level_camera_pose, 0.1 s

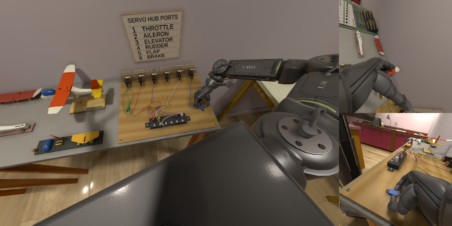R 164 492 307, 11 87 -49, -98 0 -21, 5, tips 15 26 90, 15 50 91, 5 36 62, -8 34 55, -18 33 50. L -366 129 212, 33 25 91, 88 -43 -20, 81, tips 13 10 103, 18 -89 104, 3 -89 105, -11 -90 102, -24 -88 86. Base. Head -26 60. Camera 490, 0 87 49, 100 0 0
R541623327511587451402500479005t500500500i500500500m500500500r500500500l500500500 L408532303533525591588457480081t500500500i500500500m500500500r500500500l500500500 B500500500 E500500

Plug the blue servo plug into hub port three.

R541624327511586451402500479001t500501499i500498499m500500501r500500501 E500499
